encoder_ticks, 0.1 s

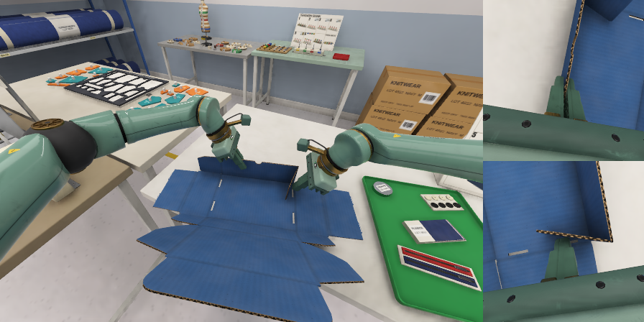R joints 103 39 -108 96 -96 56 -52, 549 -111 848, 12 42 -90, 99 -4 11, 0. L joints 94 24 -93 68 -91 75 -76, 606 60 863, -2 -50 -87, -100 4 0, 3. Torso joints 248. Base. Head 7 44. Camera 185 10 1287, 71 9 -69, 13 -99 0
3219,2488,817,3144,956,2685,1460,0,3118,2322,993,2823,1015,2896,1180,3,248,0,0,2048,2130,2548

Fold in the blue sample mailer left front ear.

3235,2381,806,3075,916,2712,1516,0,3114,2319,991,2816,1014,2895,1177,0,248,0,0,2048,2131,2548
